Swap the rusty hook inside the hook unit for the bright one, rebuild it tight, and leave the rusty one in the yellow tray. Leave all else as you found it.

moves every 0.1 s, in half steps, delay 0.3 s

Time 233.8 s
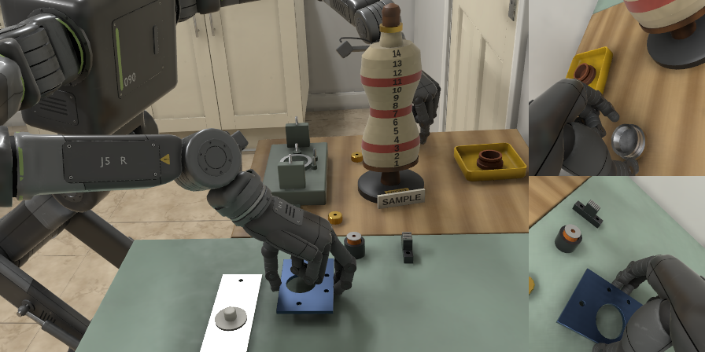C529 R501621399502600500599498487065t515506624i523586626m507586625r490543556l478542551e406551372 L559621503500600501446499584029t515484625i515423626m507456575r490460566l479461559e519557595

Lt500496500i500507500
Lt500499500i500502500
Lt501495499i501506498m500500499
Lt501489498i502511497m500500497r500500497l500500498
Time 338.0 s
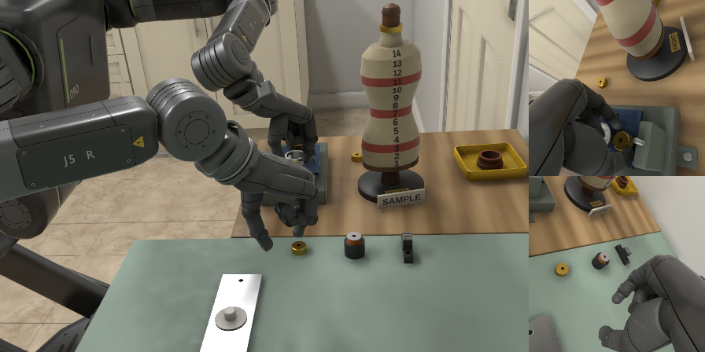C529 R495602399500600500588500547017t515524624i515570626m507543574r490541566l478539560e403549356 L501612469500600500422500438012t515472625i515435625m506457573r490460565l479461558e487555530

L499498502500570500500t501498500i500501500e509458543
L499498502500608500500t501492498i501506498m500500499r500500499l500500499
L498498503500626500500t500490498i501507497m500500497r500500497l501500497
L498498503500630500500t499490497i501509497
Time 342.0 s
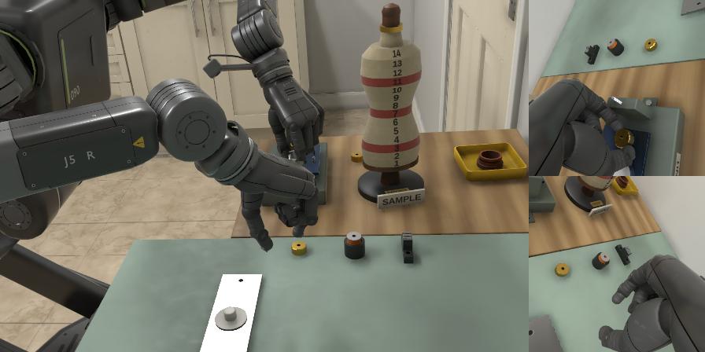C529 R495602399500600500588500547017t515524624i515570626m507543574r490541566l478539560e403550356 L501612469500600500449500586012t517472624i515436626m507456568r490460560l478460554e486543567

L499498502500494500500t500499500
L497498501500484500500
L497498501500452500500i500498500m500500501r500500501l501500501e506518483
L499498502500418500500t499500500m500500502r500500502l500500502
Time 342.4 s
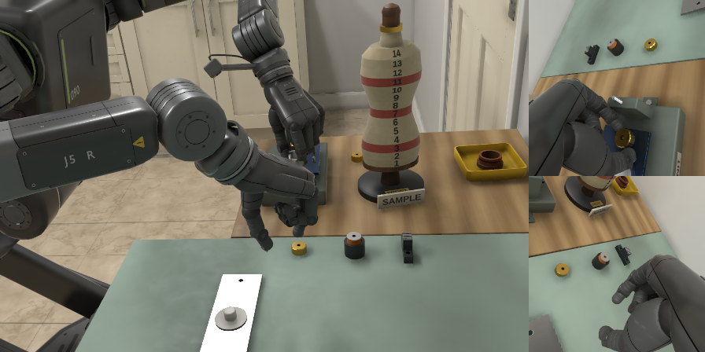C529 R495601400500600500588500547017t515524624i515570626m507543574r490541566l478539560e403550356 L501612469500600500448500585013t517474624i515435626m507456568r490460561l478460554e486543567

L499498502500388500500
L499496502498376499500m499500502r500500502l500500502e511510403
L497496501501372498500t499500500m499500502r500500502
L499496502501370498500r500500502l500500502e501512381
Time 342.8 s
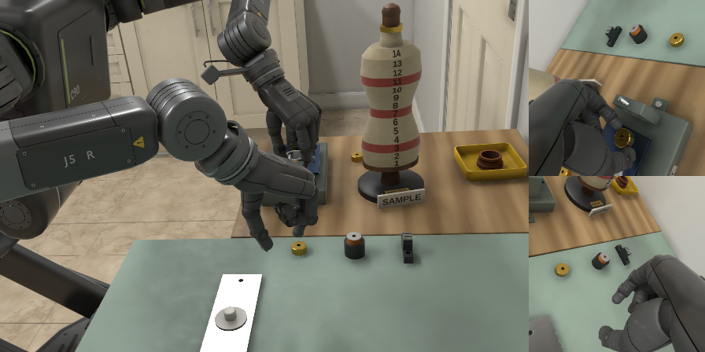C529 R495601400500600500588500547017t515524624i515570626m507543574r490541566l478539560e403550356 L501613469499600500416499554014t516473624i515433626m507456570r490460563l478460556e488546560

L499500502501370498500m500500502r500500502
L499498502501370498500i500502500m500501503l501501502
L498498503503394499500t500495500i500506500
L496496502502432501500
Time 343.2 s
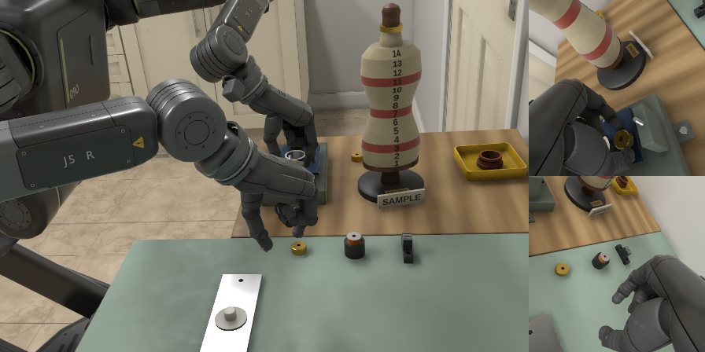C529 R495602399500600500588500547017t515524624i515570626m507543574r490541566l478539560e403550356 L501612469499600499403499474014t515474624i515433626m506456572r490460565l478460558e489549540

Lt500495500i500507500
L498498503500502500500t500499499i500503499
L499498502500540500500t501493498i501509497m500500499r500499499l500499499e503472521
L499498502500582500500t502488496i502513495m500500497r500500497l500500497e508452552
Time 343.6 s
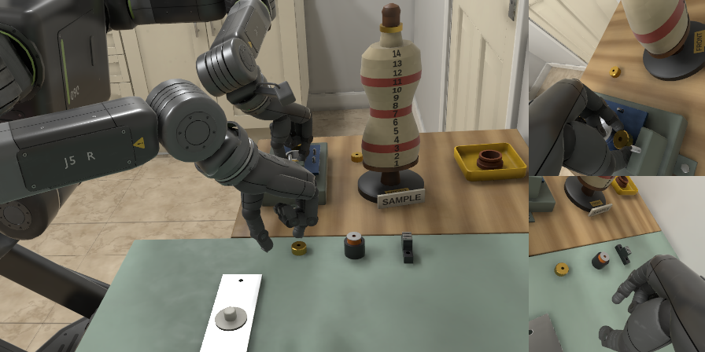C529 R495602399500600500588500547017t515524624i515570626m507543574r490541566l478539560e403550356 L501612469500600500428500431010t514471625i515437626m506457574r490460566l479461559e487554529

L499498502500614500500t501491498i501509497
L498498503500628500500t500493498i501506498m500500497r500500497l501500497
L498498503500630500500m500500497r500500497
L498496503500630500500t499492498i501508498m500500497r500500497l501499498
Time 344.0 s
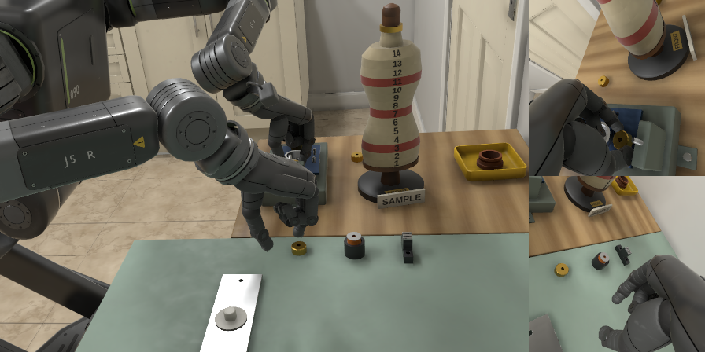C529 R495601399500600500588500547017t515524624i515570626m507543574r490541566l478539560e403549356 L501613469499600500406500467009t516471624i515439625m506457572r490460563l479461557e488548538

L498498503498624499500t499490498i502510498m500500497r500500497l500500498e491496605
L498496503498618499500t499489498i502511497m500500497r500500497l500500498
L500498504497602501500t499493498i501508497m500500499r500500499l500500499
L501498503499570502500t500499499i500502499m500500501r500500501l500500501
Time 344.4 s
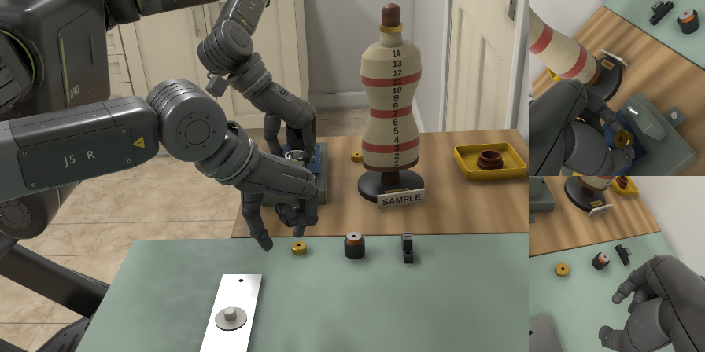C529 R495602399500600500588500547017t515524624i515570626m507543574r490541566l478539560e403549356 L501613469500600501412499548009t516471624i515438626m506456569r491460560l479460554e488546558

L501498503499536502500t500502500i499500500m500500502
L501496503500506500500t500502500i500499500
L499498502500478500500t500503500i500499500
L499498502500438500500
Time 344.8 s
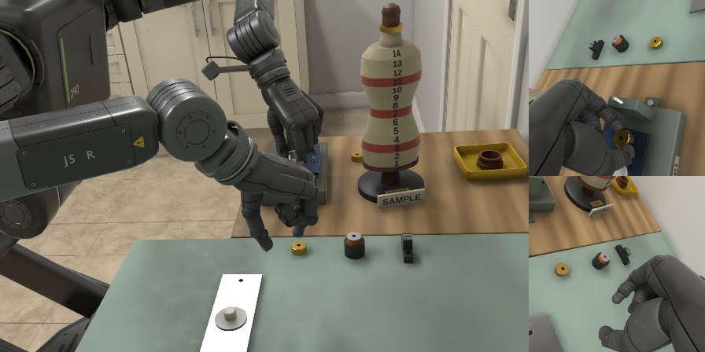C529 R495602399500600500588500547017t515524624i515570626m507543574r490541566l478539560e403549356 L501612469500600501446499584010t517471624i515436626m506456569r491460560l479461554e487545567

L497498501500406500500t500501500i500499500
L500498500498382499500t500499500
L500498500498374499500i500500499e511516399
L500498500499370497500t499499500i499498499m500500501r500500502l500500502
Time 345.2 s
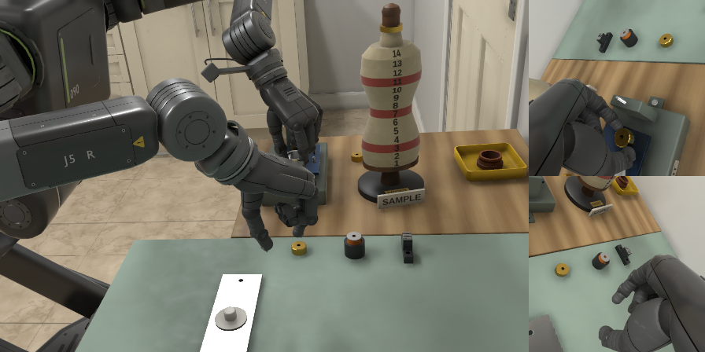C529 R495602400500600500588500547017t515524624i515570626m507543574r490541566l478539560e403549356 L501613469499600501422499563013t517474624i515435626m506456569r491460560l479461555e488547563

L499496502501370498500t499500500i500498500m500500502e498518381
L499498502502370501500e490504383
L498498503502374501500t499500500i500502500m500500504r499499504l500500504e485502394
L496498502503408499500t499500500i500505500
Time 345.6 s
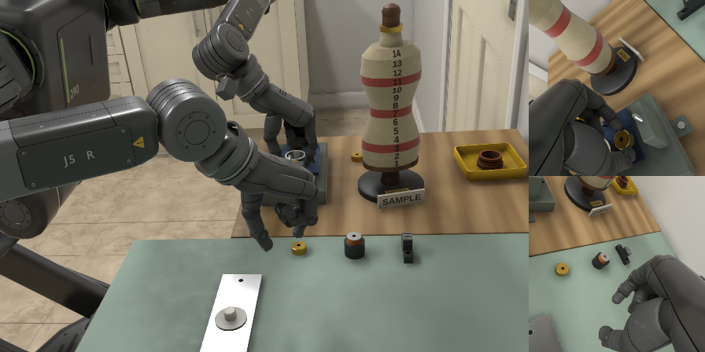C529 R495602399500600500588500547017t515524624i515570626m507543574r490541566l478539560e403549356 L501613469500600500401500487013t516473624i515434625m506456570r491460562l479461556e489551544

L496498502501450498500i500505500
L499496502500488500500i500505500r500500501
L499498502500514500500t502500500i500501499
L499498502500558500500t502494499i501506498m500500499r500500499l501500499e505470529
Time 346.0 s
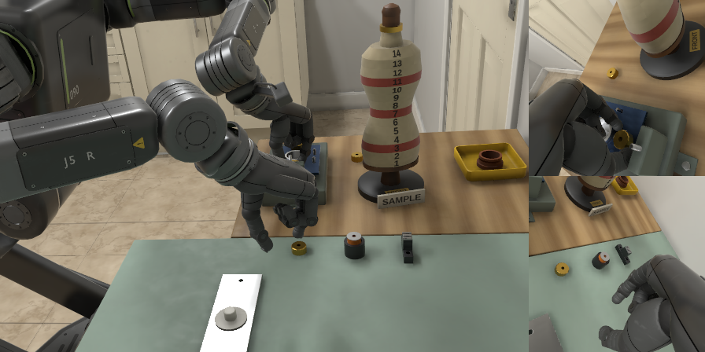C529 R495602399500600500588500547017t515524624i515570626m507543574r490541566l478539560e403549356 L501612469500600500427500432011t514473624i515436626m506456574r490460566l478461560e487552529

L499498502500596500500t502490498i502510497m500500497r500500497l501500497e509454562
L499496502500622500500t501494499i501506499
L498496503500628500500t500495499m500500497r500500497e506472605
L498498503500630500500t499493498i501506498m500500497r500500497l500500498
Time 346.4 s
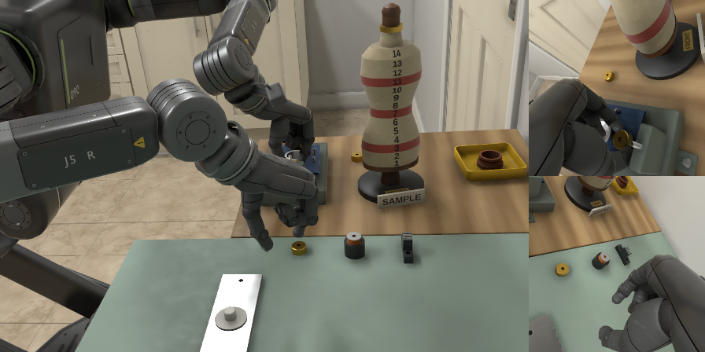C529 R495602399500600501588500547017t515524624i515570626m507543574r490541566l478539560e403549356 L501613469500600500410500457010t516472624i516438625m506456573r490460565l479461559e488547535

L498498503500628500500t499492498i501508497m500500497l501500498e495488610
L498498503499620502500t498491498i501510497m500500497r500500497l501499498
L498498503497612501500t498490497i501511496m500500497r500500497l501499498e488488577
L498498503497588501500t499495499i501506499m500500499r500500499l500500499
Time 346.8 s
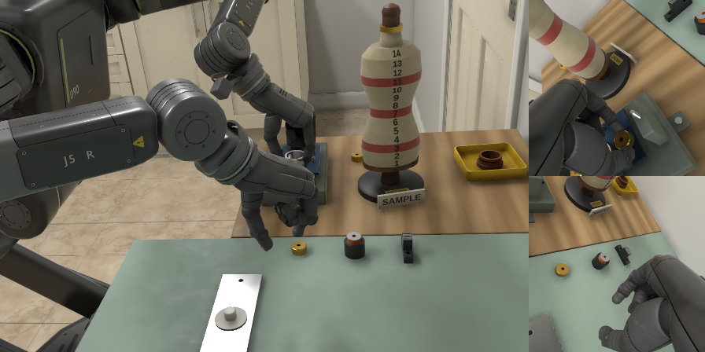C529 R495602399500600500588500547017t515524624i515570626m507543574r490541566l478539560e403549356 L501613469500600501407499537009t517471624i516438625m507456569r490460561l479460556e488543554

L501496503498560499500t500501500i501500500m500500502r500500501l500501501
Lt500502500i500499500m500500502
L501498503499500502500t500502500
L499498502499466502500e505518489
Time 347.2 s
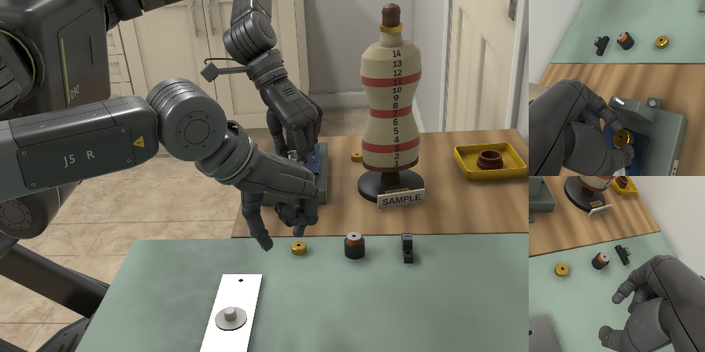C529 R495601399500600500588500547017t515524624i515570626m507543574r490541566l478539560e403549356 L501613469500600501444500583009t517471624i516437626m507456568r490460560l479460554e486541565

L499498502500426500500t500501500
L499498502500396500500t500499500
L500498500498378499500e512512409
L499498502500372500500t500499500
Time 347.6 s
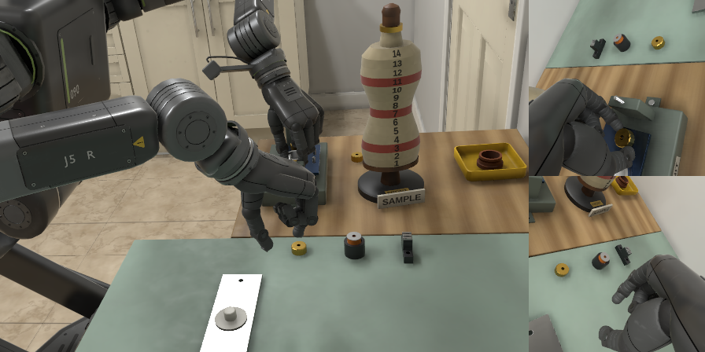C529 R495602400500600500588500547017t515524624i515570626m507543574r490541566l478539560e403549356 L501613469499600501431499573012t516472624i515436625m507456569r490460561l479461555e487543564

L499498502501370498500e503512382
L499498502501370498500
L497498501501370498500t501499500e490524388
L497498501503384499500t499501500i500504500m499500505r500500505l500500504e487542407
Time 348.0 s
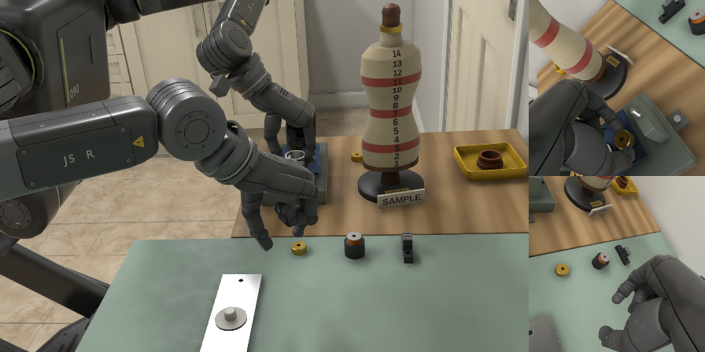C529 R495601399500600500588500547017t515524624i515570626m507543574r490541566l478539560e403549356 L501613469499600499400499501012t516473624i515436625m507456569r490460561l479461555e489546547

L497496501502420501500
L496498502502458501500i500502500
Lt501495499i501504498m500500501
Lt502490498i501509497m500500497r500499498l500500498
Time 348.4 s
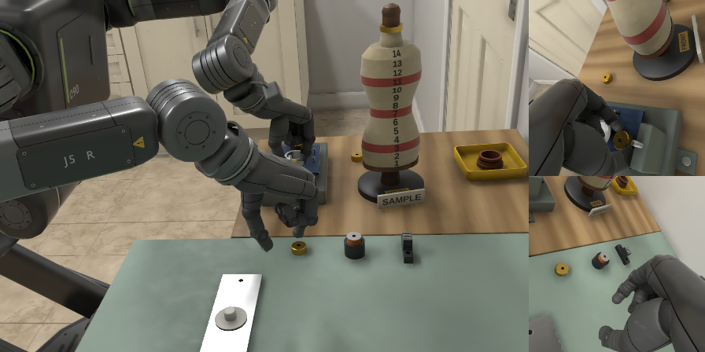C529 R495602399500600500588500547017t515524624i515570626m507543574r490541566l478539560e403549356 L501612469500600500425500434011t514473624i515437626m506456573r490460564l479461558e487553530

Lt502486497i502513496r500500497l501500497
L499498502500500500500t501491498i501509497m500500497
L499498502t501496499i501505498m500500497r500500497l501499497
L499498502500506500500t501497499m500500497r500500497
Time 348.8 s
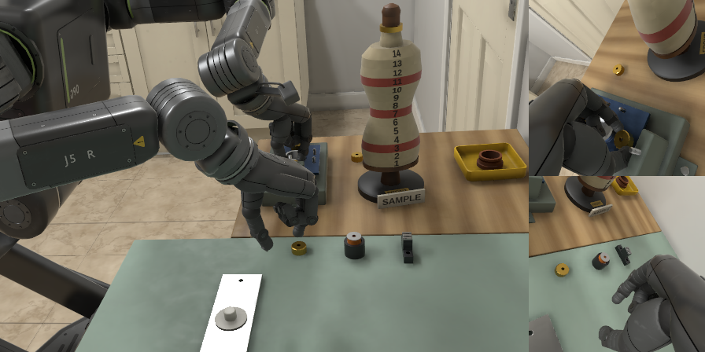C529 R495602400500600500588500547017t515524624i515570626m507543574r490541566l478539560e403549356 L501612469500600500429500429009t514471624i515438625m506456572r490459564l479461558e487553529

L499498502500516500500i501505499m500500497l500500498
L499498502500552500500m500500497r500499497l500500498e505462529
L499498502500590500500e509446557
L499498502500618500500
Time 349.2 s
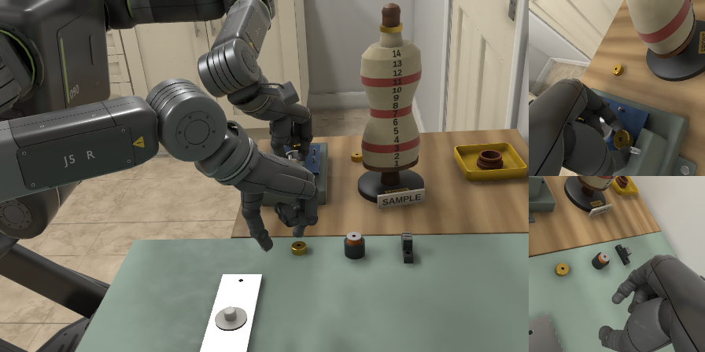C529 R495602399500600500588500547017t515524624i515570626m507543574r490541566l478539560e403549356 L501612469500600500426500432010t515471624i516438625m506456568r490460561l479460555e487553529

L498498503500626500500
L498498503499630502500
L498498503500630500500t500493499i501507498m500500499r499499499l500499499
L498498503498622499500t499492498i501509497m500500498e491498602
